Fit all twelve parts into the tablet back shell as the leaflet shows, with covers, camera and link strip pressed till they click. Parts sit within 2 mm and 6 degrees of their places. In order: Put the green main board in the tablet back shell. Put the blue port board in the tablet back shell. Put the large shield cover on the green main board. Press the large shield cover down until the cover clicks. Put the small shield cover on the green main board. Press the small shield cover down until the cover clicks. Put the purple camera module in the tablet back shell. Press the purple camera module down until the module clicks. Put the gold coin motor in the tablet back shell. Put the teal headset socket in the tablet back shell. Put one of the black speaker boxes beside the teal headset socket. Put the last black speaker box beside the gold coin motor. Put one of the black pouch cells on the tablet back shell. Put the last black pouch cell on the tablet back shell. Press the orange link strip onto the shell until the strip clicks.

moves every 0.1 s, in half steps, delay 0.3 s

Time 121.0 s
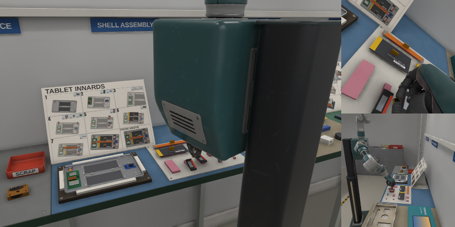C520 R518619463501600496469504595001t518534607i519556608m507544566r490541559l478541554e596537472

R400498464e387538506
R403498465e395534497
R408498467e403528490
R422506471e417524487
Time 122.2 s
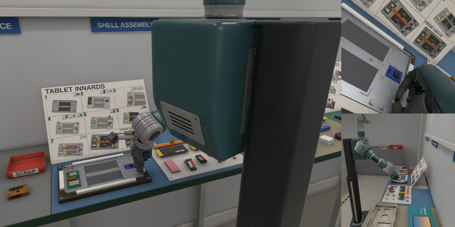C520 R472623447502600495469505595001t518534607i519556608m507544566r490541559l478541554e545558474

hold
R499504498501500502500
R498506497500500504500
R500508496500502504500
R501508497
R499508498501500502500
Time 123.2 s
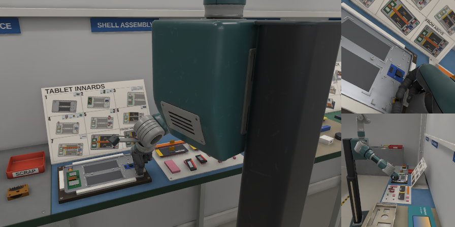C520 R471625447498600496469504595001t518534607i519556608m507544566r490541559l478541554e546560473

hold
hold
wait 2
R501500497
hold
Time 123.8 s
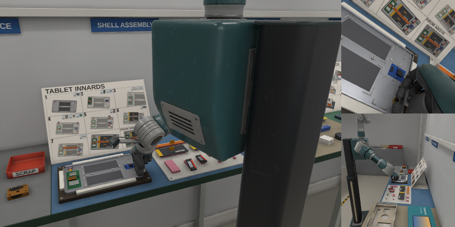C520 R472626447498600496469503595001t518534607i519556608m507544566r490541559l478541554e546560473

hold
R500502496t500502499i500498499
Rt499500500i500499500
Rt500499500i500501500
R501502497t500498500i500502500
Rt501497500i500503500
Rt501496501i500503500
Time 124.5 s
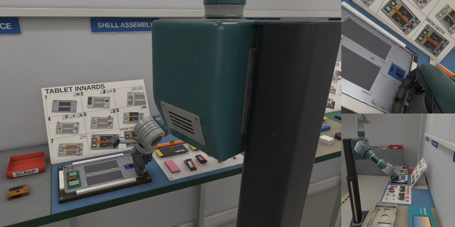C520 R472626447498600496469503595001t517534607i519556608m507544566r490541559l478541554e546560473

Rt500494501i499504500
hold
Rt500494501i500504500m500500501r500500501l500500501
R500490496i500503500m500500504r500500502l500500502
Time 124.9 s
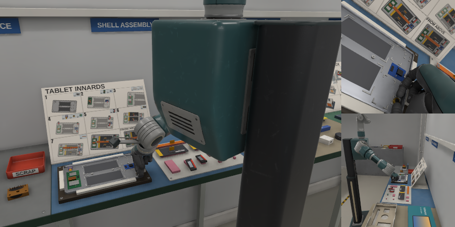C520 R472626447498600496469504595004t518532606i519559608m507544566r490541559l478541554e546560473

R503480496t500496501m500500506
R515470503t499500500m500500505r500500502l500500502e514478513
R535466510502498499500t500504500m499500503r500500502
R561476519m499500502r500500502l500500502
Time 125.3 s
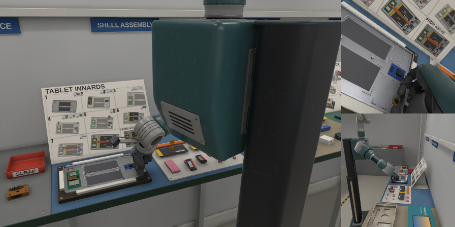C520 R472626447498600495469504595012t518526607i518563608m507544568r490541560l478541555e546560473

R583490525502498499500t500503500r500500502
R598498528502496499500m500500501r500500502e604464510
R602498530r500500502l500499501e613456505
R603498532502496499500e618452494
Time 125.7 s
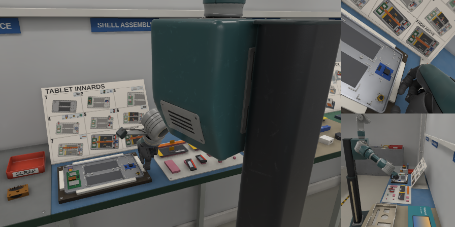C520 R479620450498600496468503595011t518528607i518564608m506544573r490541562l478541557e553555476

R603500529502496499500r500499501e621448483
R603500529502496499500r500499501l501499501e620444472
R603500529e618440461
R604498531502498499500e614434450
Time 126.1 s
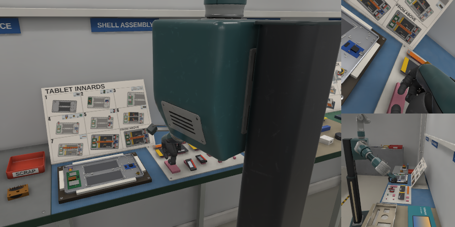C520 R501619457499600498466502594009t517530607i518564608m506543574r490541565l478540558e577547477

R603500529502496499500e606432440
R596500529503496501500e594432438
R591500527
R574502522502498499500
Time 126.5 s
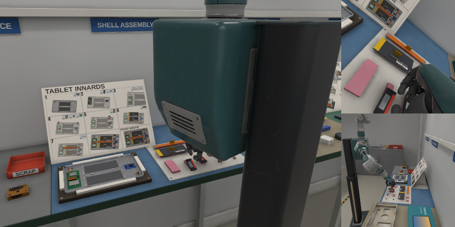C520 R524620464500600499464501593009t517529607i518564608m506543574r490540566l479539559e602534469

R559506515502498499500
R535512510
R515516503
R503512501
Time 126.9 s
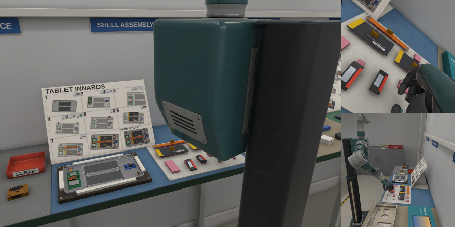C520 R543620470500600500461500592009t517529607i518564608m506543574r490540566l479539559e618522457

hold
hold
hold
hold
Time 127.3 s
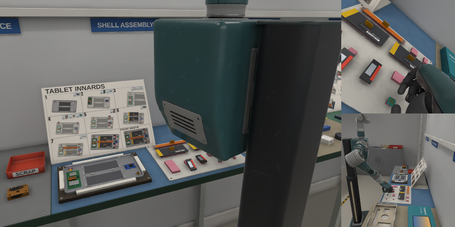C520 R548623472500600500461500592009t517529607i518564608m506543574r490540566l479539559e620520455

hold
hold
R497498499
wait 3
R499504498
R498508497
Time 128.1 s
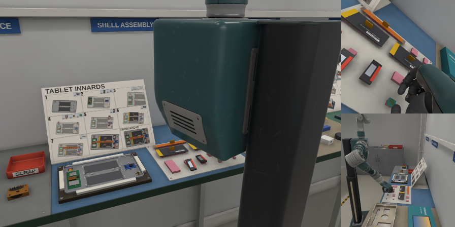C520 R548623472500600500461500592009t517529607i518564608m506543574r490540566l479539559e620520455

R500514496
R501516497
R499514498
R499510498
hold
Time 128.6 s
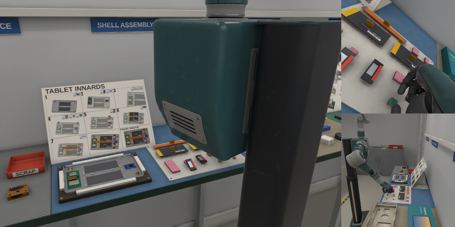C520 R548624472500600501461499592009t517529607i518564608m506543574r490540566l479539559e619521456

hold
hold
hold
hold
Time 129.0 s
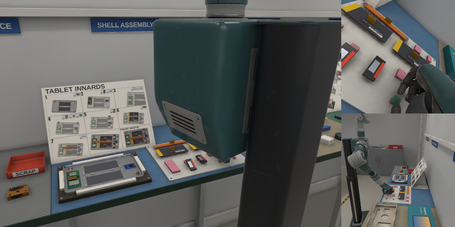C520 R548627472500600500461500592009t517529607i518564608m506543574r490540566l479539559e618523457

Rt500505500i500494500
R498500497
Ri500494499
Ri501494499
Rt500501500i501495500
Rt500499499i500498499
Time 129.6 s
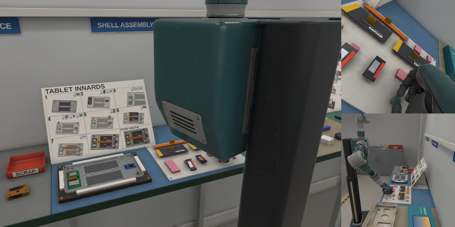C520 R548627471500600500461499592003t517534607i518559608m506543574r490540566l479539559e618523457

R499500498t500501498i500498498m500500497r500500497l500500498
hold
Rt501504498i501496499m500500497r500500497l501500497
Rm500500497r500500497
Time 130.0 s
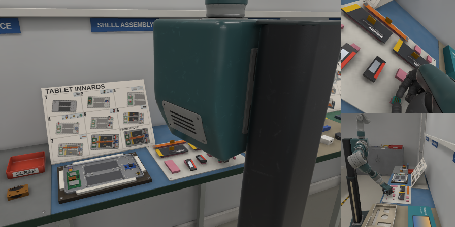C520 R548627471500600500461500592002t517533607i518557608m506543574r490540566l479539559e618523457

Rm500500497l501501498
Rm500500497r500501498l500501498
Ri500496498
R499494498
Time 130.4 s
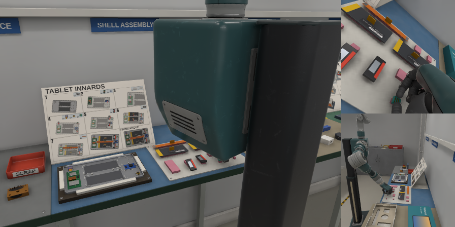C520 R548627472500600500461499592002t518533607i519557609m506544569r490540562l479539556e618523457

R499486498m500501499r499501499
R495474498
R485462497
R462464498
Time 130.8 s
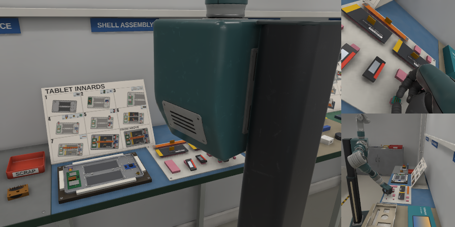C520 R548626472500600500461500592002t518533607i518557609m506544567r490541560l479540554e618522457

R432476501
R407490502
R395498501
R392500503e409550562
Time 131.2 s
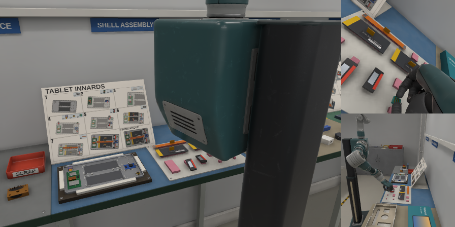C520 R542619472500600501461499592002t518533607i518557609m506544566r490542560l479540554e619521456

R391498502e402542559
R391498502502502499500
R391498502
R390498500
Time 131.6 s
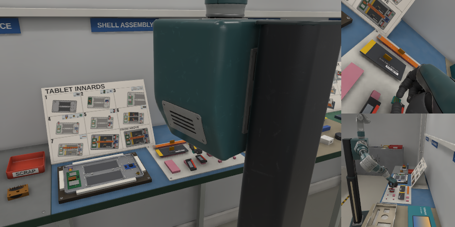C520 R520619473500600500461500592002t518533607i518557609m506544566r490542560l479540554e604532469

R391498502e397526525
R393500501e399520520
R393500501e401520512
R395498501501502502500e404516505
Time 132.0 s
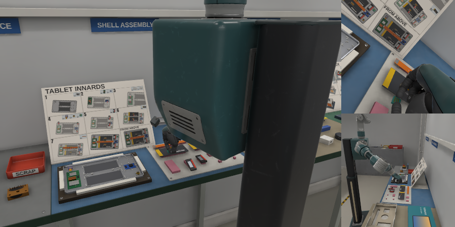C520 R496618473500600501462500593002t518533607i518557609m506544566r490542560l479540554e581540478

R400498501t500503499i501496497l500500499
R415504499
R433512499
R458520498
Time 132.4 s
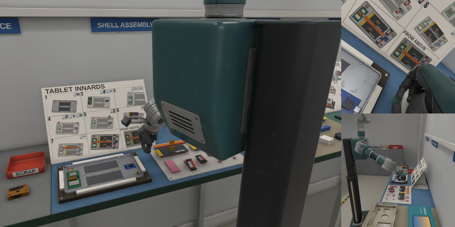C520 R473619474500600500463500593002t518533607i518557609m506544566r490542560l479540554e558545481

R483522498
R497516499
R501506497
hold
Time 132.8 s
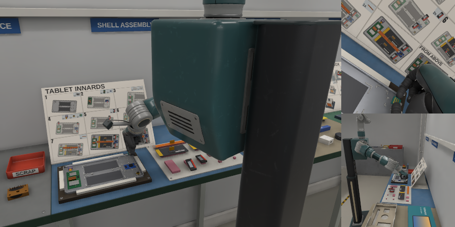C520 R460622474500600500463500593002t518533607i519556608m506544566r490542559l478540553e545548479

hold
hold
hold
R499500498497498504500
R500502500494496506500
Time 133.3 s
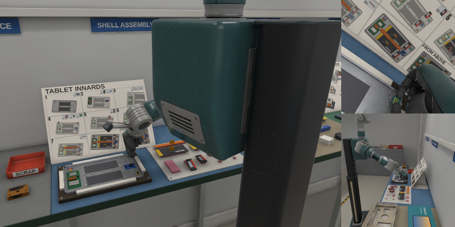C520 R461623474500600501463499593002t518533607i519556608m506544566r490542559l478540553e545550479

R502504499494496506500
R501504497495496507500
R501502497493494508500
R501504497492494507500
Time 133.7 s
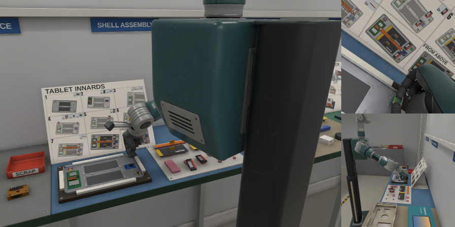C520 R460624474497600498461501592002t518533607i519556607m506544566r490542559l478540553e546550479

R501506497494496506500
R499508498e505496502
R499506498
R499504498
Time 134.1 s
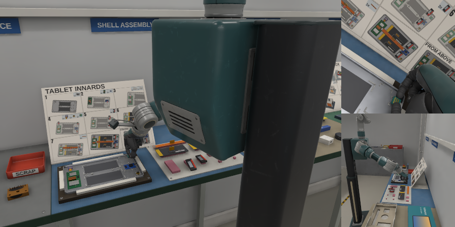C520 R460625474492599493458503590002t518533607i519556607m506544566r490542559l478540553e550550479

R501504497
Rt500504497i500497500
R501502497500500500500
hold
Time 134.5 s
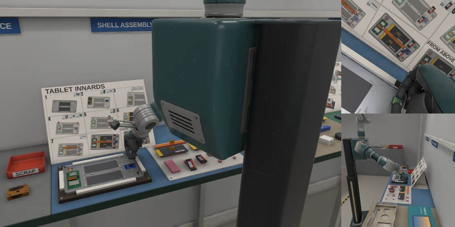C520 R460626474491599492457503590003t518533608i519556607m506544566r490542559l478540553e550549479

hold
R501504497t500503498i500498499
R501506497t500501500i500499500
Rt500499500i500501500
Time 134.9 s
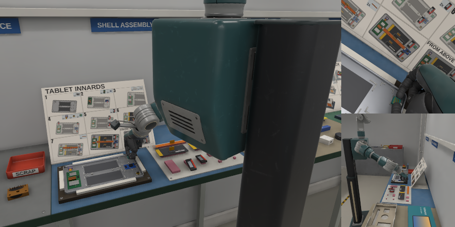C520 R460626474491599492457503590002t518533607i518556608m506544566r490542559l478540553e551549479

Rt500498500i500502500
Rt500498500i499503501
R501504497t500497500i499504501
Rt500497500i499506502
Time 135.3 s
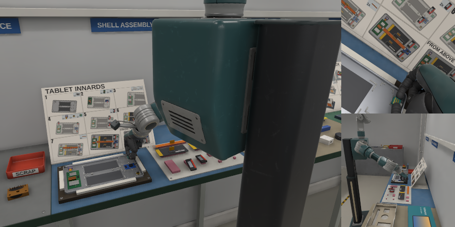C520 R460626474491599492457503590003t518532607i519556607m506544566r490542559l478540553e551550479

Rt500499500i499507502
Ri499507502
hold
R500496500t500495500i498514502m500500502r500500502l500499502
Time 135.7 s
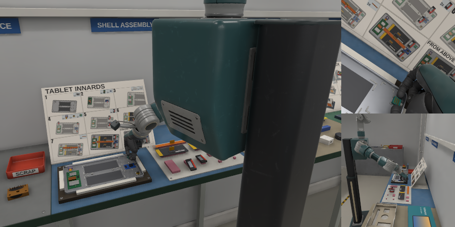C520 R460626474491599492457503590008t518529607i519558607m506544566r490542559l478540553e551550479

R500486500i498516501m500501503l501498503
R505474497500496500500i498514501m500500505l501498503
R512460498503490501500t499499499i499507500m500499505r500500502l501499502
R525468491507482501500i500496500m500499504r500500502l501500502
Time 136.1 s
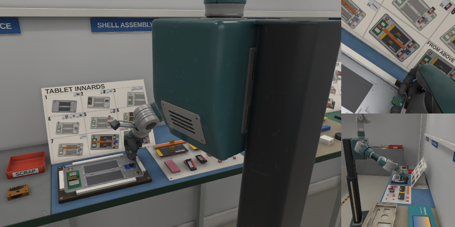C520 R460626474491599492457503590014t518526607i518566607m506544568r490542560l478540555e551549479

R534484488511476503500i501493500r500500502
R542496485511470503500m500500501r500500502e550482504
R544498485510468501500l500500501
R544498485512466500500
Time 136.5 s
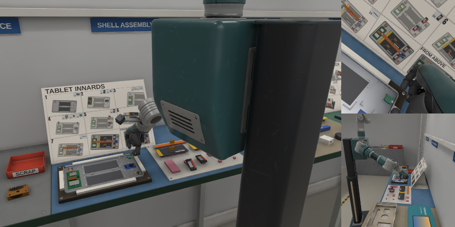C520 R464619473491599495448500586020t517524607i516573608m506544573r490541563l479538558e555546481

R546500484513466502500r500499501l500501501
R549500484513466502500
R549500484513466499500r500499501
R548500483512466498500
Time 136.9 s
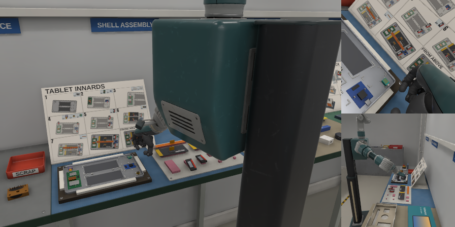C520 R474619471490600501429492570018t517524606i517570608m506544574r490541565l479538559e567542481

R546500484512466498500e551474492
R544498485512466498500
R547498485512466498500
R547500485512466498500
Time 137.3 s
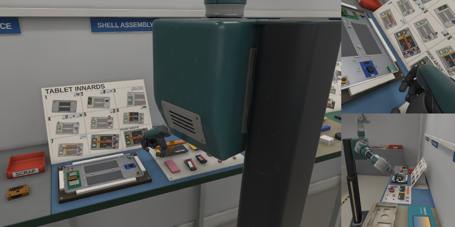C520 R484619468489599509414487549018t517524606i517570608m506544574r490540566l479539559e579539479

R547500485512466498500
R546500484513466495500
R546500484513466495500
R546498484513466495500
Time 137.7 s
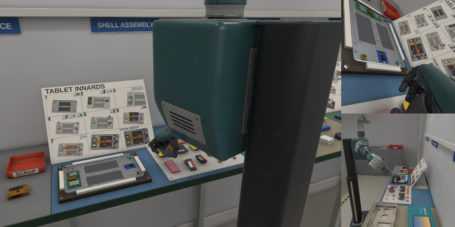C520 R494619466488598516404484524018t517524606i517570608m506544574r490540566l479539559e590534476

R547498485512468493500
R545500486514468492500
R545500486514468492500
R544500485511468491500e535482476
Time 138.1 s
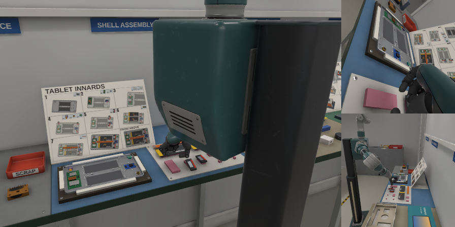C520 R504619463487597523401487497018t517524606i517570608m506544574r490540566l479539559e599529473

R542500485511470491500e532486475
R534504488510476494500e524488482
R526512490509480495500e516494488
R517518493506486494500e506504494
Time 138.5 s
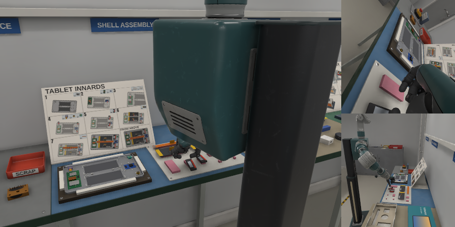C520 R514619461487595529404495473018t517524606i517570608m506544574r490540566l479539559e606524468

R507520496
R501516497
hold
hold
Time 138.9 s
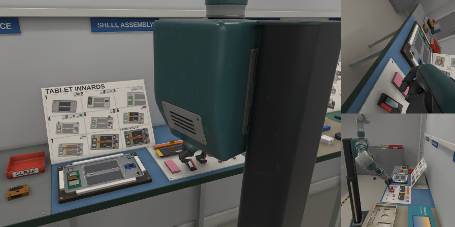C520 R519621459486594532408500461018t517524606i517570608m506544574r490540566l479539559e610523466

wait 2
R499504498
R498510501
R497514504502500499500
R497516504
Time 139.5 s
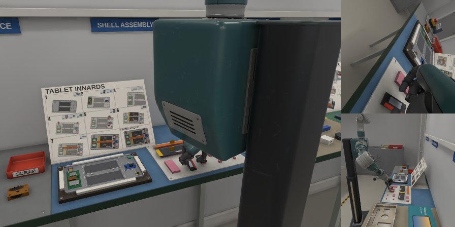C520 R519623459486594532408500461018t517524606i517570608m506544574r490540566l479539559e609525466

R497514504
R498510501
hold
hold
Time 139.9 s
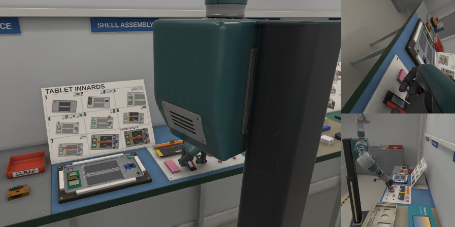C520 R519626460487594533408501461018t517524606i517570608m506544574r490540566l479539559e607526467

hold
hold
R499500498
hold
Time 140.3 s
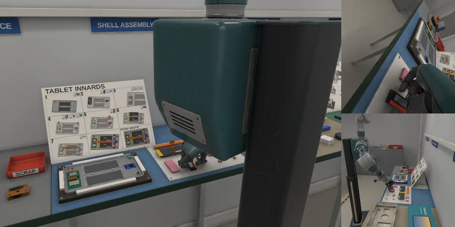C520 R519627461487593533408501461018t517524606i517570608m506544574r490540566l479539559e607527467

hold
hold
Rt501505500i501495500
R499498498
Ri501495500
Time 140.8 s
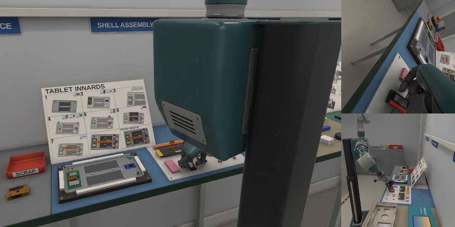C520 R519627461487593533408501461018t517524606i517570608m506544574r490540566l479539559e607527467

Rt500502500i500495500
Ri500495500
Rt500498499i500499499
Rt500501498i500497498m500500498r500500498l500500498
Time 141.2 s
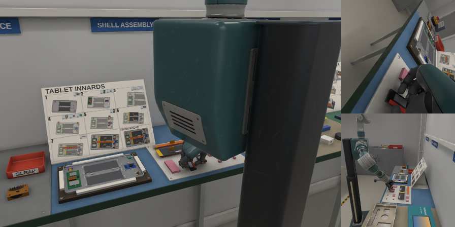C520 R518627461487593533408501461011t517528607i518565608m506544574r490540566l479539559e607527467

Rt500503498m500500497r500500497
Rt500504499i500496499m500500497r500500497l501500497
Rm500500497r500500497
R499500498m500500497r500500497l501501498
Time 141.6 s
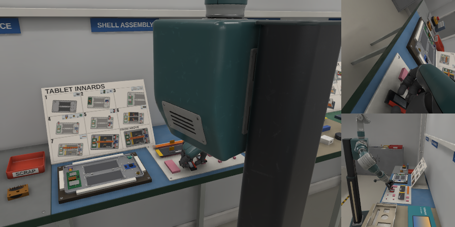C520 R519627461487593533408501461011t517527606i518563608m506544573r490540565l479539559e607527467

Rm500500497r500500497l500501498
Rm500500497l500500498
R499496498i501495498m500500497r500501498l500501498
R499488498
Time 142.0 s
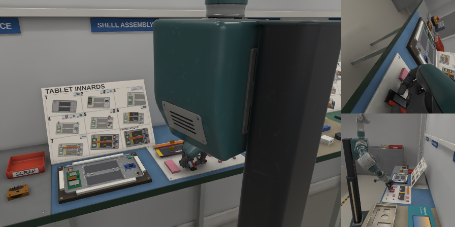C520 R519627461487593533408501461010t517528607i518563608m506544569r490540561l479539556e607527467

R496472497
R492454498m500501499r500501499l500501499e516476491
R471454502496500497500e499486503
R439466506491500496500e461500529
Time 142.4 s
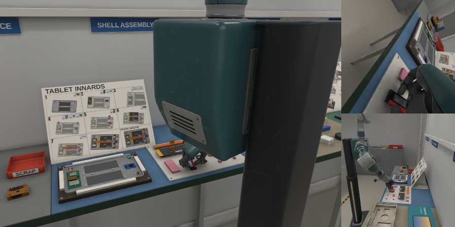C520 R519626461487594533408501461010t517529607i518563608m506544565r490541559l479541553e607526467

R409482510488500495500e422508553
R392494512485500494500e397506562
R388500512483500494500
R387502511483500494500
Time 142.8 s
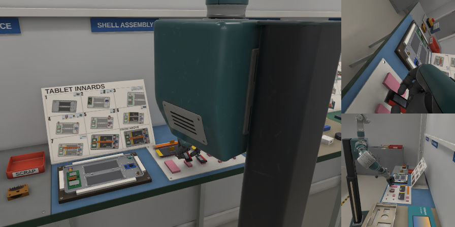C520 R512617462488595530408501461010t517529607i518563608m506545564r490542558l478542552e605524469

R390502511483502494500e371486540
R390502513484502495500e381496525
R392502512485500494500e393506514
R396502510485500494500e404514505
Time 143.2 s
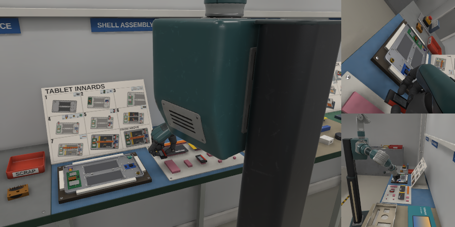C520 R489617464493598518408500461010t517529607i518563608m506545564r490542558l478542552e579524482

R410506507486502496500
R431514504489502497500
R459522500493500499500
R483522498
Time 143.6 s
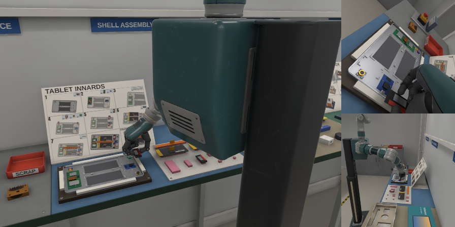C520 R465618467498600506408500461010t517529607i518563608m506545564r490542558l478542552e555524486

R496518497
hold
hold
hold
